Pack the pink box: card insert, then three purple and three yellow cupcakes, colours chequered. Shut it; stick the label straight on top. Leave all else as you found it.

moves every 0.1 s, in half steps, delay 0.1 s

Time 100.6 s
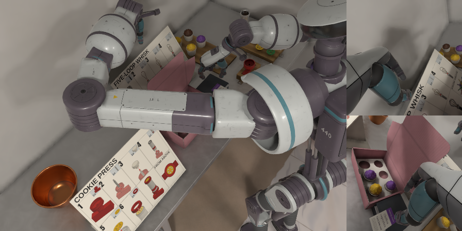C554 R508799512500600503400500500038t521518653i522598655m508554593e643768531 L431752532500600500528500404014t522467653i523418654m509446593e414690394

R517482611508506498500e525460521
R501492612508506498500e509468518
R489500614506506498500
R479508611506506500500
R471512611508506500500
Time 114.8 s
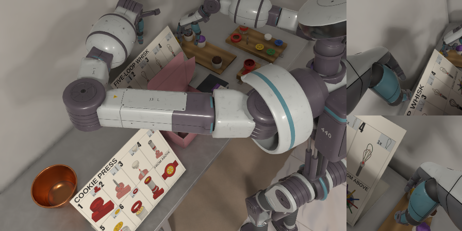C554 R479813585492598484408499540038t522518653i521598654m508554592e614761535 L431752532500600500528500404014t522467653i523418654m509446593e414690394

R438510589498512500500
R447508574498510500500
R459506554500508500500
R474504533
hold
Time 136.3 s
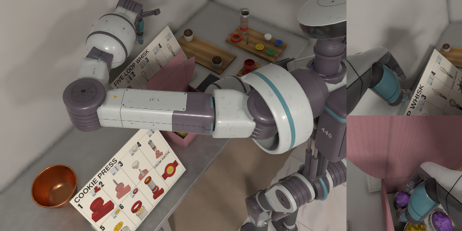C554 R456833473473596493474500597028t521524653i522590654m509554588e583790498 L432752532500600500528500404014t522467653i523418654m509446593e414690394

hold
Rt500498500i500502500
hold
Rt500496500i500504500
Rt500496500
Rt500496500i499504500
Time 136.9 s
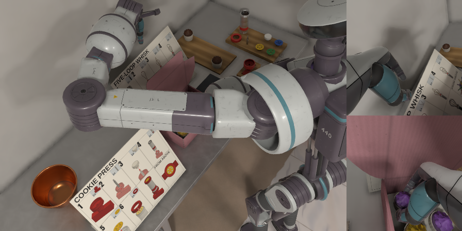C554 R456833473473596493474500597030t521523653i522592654m509554588e583790498 L432752532500600500528500404014t522467653i523418654m509446593e414690394

Rt500496500
R500498500 L500498500
R500478500i500501500e496490510 L506490500502494500500
R500456500e491484514 L512480503506488500500
R500434502t500501500i500499500e485472525 L522466503510480498500
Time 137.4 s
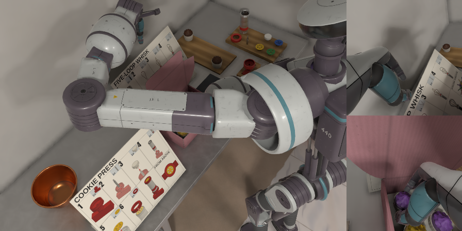C554 R456833473473596493474500597036t521519653i521596654m509554588e583790499 L432752532500600500528500404014t522467653i523418654m509446593e414690394

R506428502500498500500t500502500e486466533 L528458503512474499500
R529428517502490500500e516466551 L530454503514472499500
R559432533504484500500m500500502e553468565 L528458505512474501500
R582438548506478500500i500501500m500500503e585470576 L524470505510480500500
R592440552506476502500m500500504e598466579 L520478505506486500500
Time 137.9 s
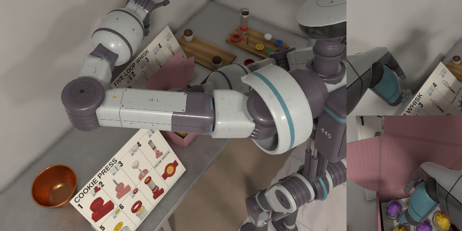C554 R461815476473596493469498595035t521520653i521595654m509554588e585782509 L438742533500599511549509413014t522467653i523418654m509446593e415688393

R594442554508476502500e607462577 L510490502
R592442554508474502500e611454573
R585440560506474502500m500501501e613446567 L498498500500500500500
R579438568506476500500t500499501e615440563
R571436577506476500500e612434555 L500500500
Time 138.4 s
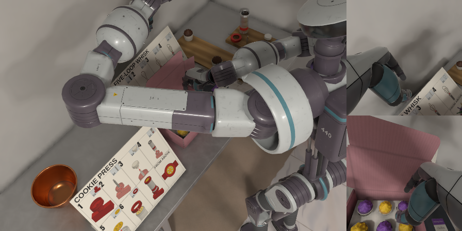C554 R484801490472596494450491586035t521520653i521596654m509554592e611772528 L440739534500599514554512417014t522467653i523418654m509446593e415687394

R562436585506476502500e610428551
R548438592504478502500e604426545
R536440598504478502500e590424536
R523438605504480502500e577424530
R515442607504482502500e565430523
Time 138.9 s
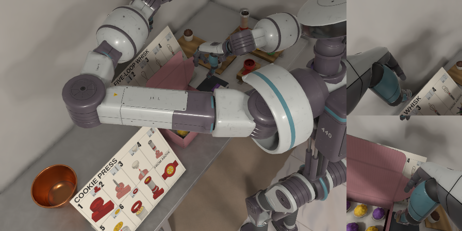C554 R497785511472596493434486574036t521519654i521596654m509555593e637755539 L440739534500599514554512417014t522467653i523418654m509446593e415687394

R507446608504484502500e553436518
R503448612504484502500e541440516
R495462616504484502500e529448513
R487478618504484502500e518460511
R479494611506484502500e502472510
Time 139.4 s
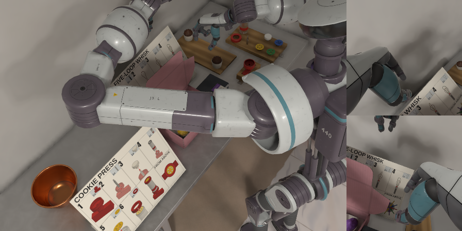C554 R499772538472596492424483563036t521519654i521596654m509555593e649739544 L440739533500599514554512417014t522467653i523418654m509446593e415687394

R475506599504486502500e492482508
R477516575504490502500e486492505
R482510551502494504500
R491508524
R498506508
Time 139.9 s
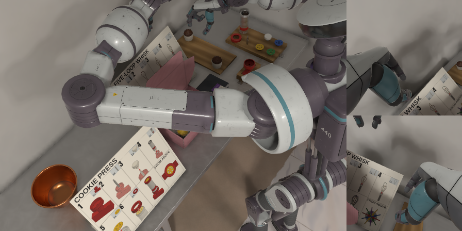C554 R494773560471595492418480554036t521519654i521596654m509555593e647733546 L440739534500599514554512417014t522467653i523418654m509446593e415687394

R500500500502500500500
R500502500
hold
Re498514496
Re494540490
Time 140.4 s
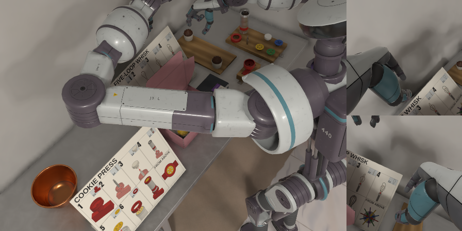C554 R493773561471595492418479553036t521519654i521596654m509555593e646734546 L440739533500599514554512417014t522467653i523418654m509446593e415687394

Re491560482
Re489568477
Re487568475
R500500500e483568473
Re481570471
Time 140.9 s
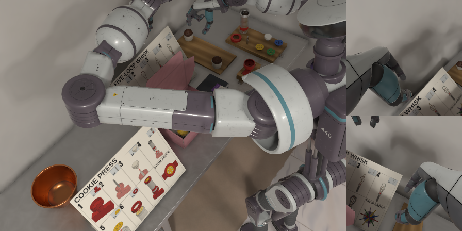C554 R493773561471595492418479553036t521519654i521596654m509555593e644747542 L440739534500599514554512417014t522467653i523418654m509446593e415687394

Re477566469
R500502500e474566467
Re472566465
Re468564462
R500502500e475546471
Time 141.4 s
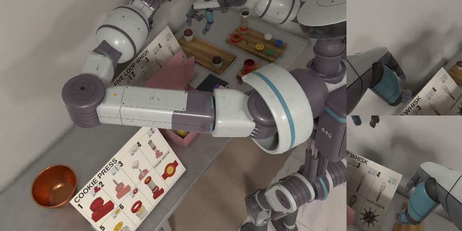C554 R493773561471595492418479553036t521519654i521596654m509555593e639764534 L440739533500599514554512417014t522467653i523418654m509446593e415687394

Re487522485
hold
hold
B499500500
B492502500
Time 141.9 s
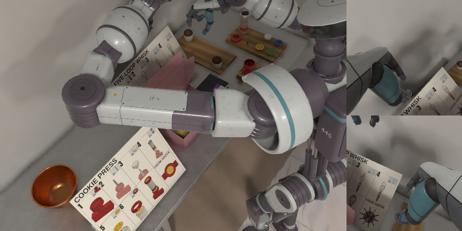C554 R493774561471595492418479553036t521519654i521596654m509555593e635770530 L440739533500599514554512417014t522467653i523418654m509446593e415687394

B479505500
B463508499
B449511499
B441512499
B439513499
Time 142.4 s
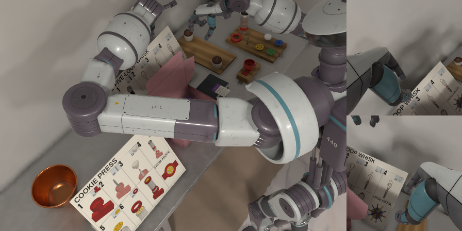C554 R496774550471595491418480553036t521519654i521596654m509555593e639770518 L443740523500599513554511416014t522467653i523418654m509446593e418687382

B442512499
B450511499
B463508499
B479505499
hold
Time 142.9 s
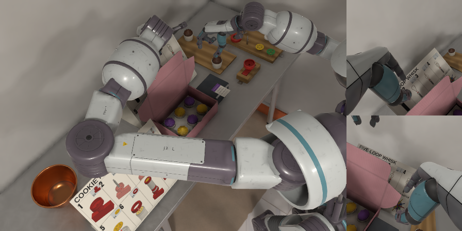C554 R504773521471595493418479553036t521519654i521596654m509555593e646770491 L451739494500599514554512416014t522467653i523418654m509446593e424687356

hold
hold
hold
hold
hold
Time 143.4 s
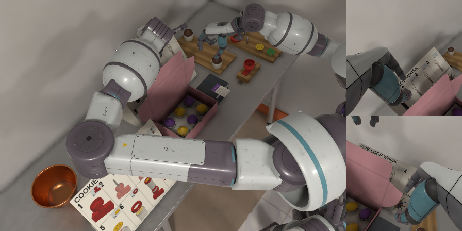C554 R504774522471595492418480554036t521519654i521596654m509555593e646770489 L451740495500599513553511416014t522467653i523418654m509446593e425687355

hold
hold
hold
hold
R489508516498496504500t500502500i500499501 L506510500504494500500
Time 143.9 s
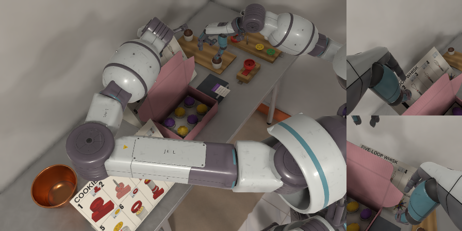C554 R504774521471595492418479554036t521519654i521596654m509555593e646770489 L451739493500599514554512416014t522467653i523418654m509446593e425687354

R478516533496490508500t500505500i500496501 L512522499506486500500
R467532559493482514500i500495500 L518542499510478498500
R459542572493478518500t500505500i500494500 L520552505512474499500
R463562570493478520500t500505500i501493500 L522556505512472499500
R470572553493480520500t500505500 L522550505512474499500e503518530
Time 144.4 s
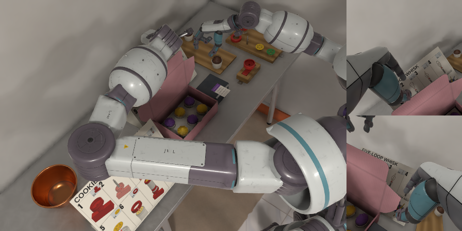C554 R498779530465592485414475545030t521523654i522592655m509555593e642770489 L454746493498598520564516425015t522467653i523418654m509446593e425690357

R480564535493484516500t500505500i501494500 L518538501510478500500
R487544521495490512500t500505500i501494500 L514524499508484500500
R493522512t500505500i500494500 L508512498
R498510502500498502500t500505500i500494500
Rt500506500i500494500
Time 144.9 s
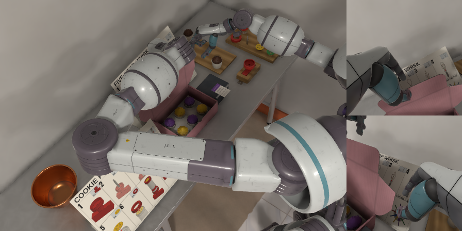C554 R493791538457587476413467536019t521530654i523583655m509555593e635773487 L458754495495596527576521438015t522467653i523418654m509446593e425694362

Rt500506500i501494500
Rt500506500i501494500
Rt500506500i501494500
Rt500506500i501494500
R502500502t500506500i501494500
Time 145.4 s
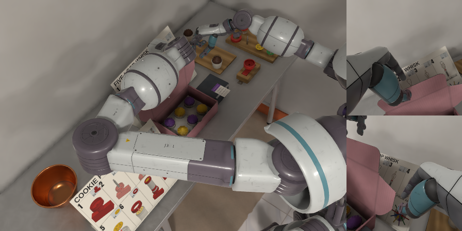C554 R492792538457587475413467536005t521539654i524574655m509555593e634773487 L458755495495596527576521438015t522467653i523418654m509446593e425694362

Rt500506500i501494500
Rt500506500i501495500
Rt500506499
Rt500503499i500497499
Rt500506498i500493498m500500499
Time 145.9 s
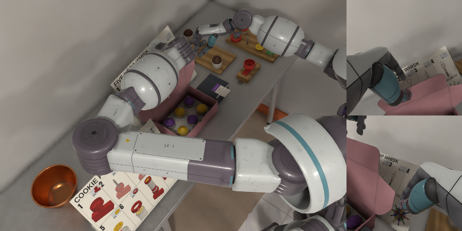C554 R493792538457587475413467536000t522548654i525566656m509555593e635773487 L458755495495596527576521438015t522467653i523418654m509446593e425694362

Rt500510497i501489497m500499496 L498506504
Rt500504499i500496499 L495516512500502500500
Ri501496499m500500496 L495526516
Ri501497499m500500496 L497534512
Ri501497499 L500534506
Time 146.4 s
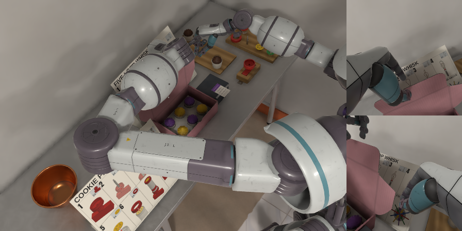C554 R493792538457587475413467536000t521549653i525565655m509554588e635773487 L457758497496596526575521437015t522467653i523418654m509446593e425695363

R500498500t500503499i500498499 L498530500
Rt500502499i500501500m500500502 L500520498
Rm500500504 L500510498e500496502
Rm500500504
Rt500504499m500500503
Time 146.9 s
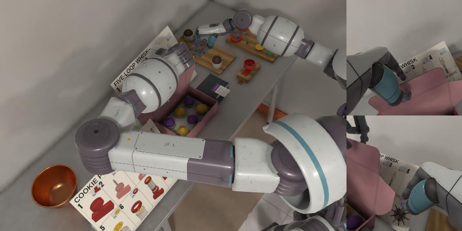C554 R493791538457587475413467536000t521547653i526563655m509554589e635773487 L457763497495596527575521437015t522467653i523418654m509446593e425698365

hold
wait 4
Lt500498500i500502500
Rt500503499 Lt500496500i500503500
Li500503500
Lt499497500i500504500
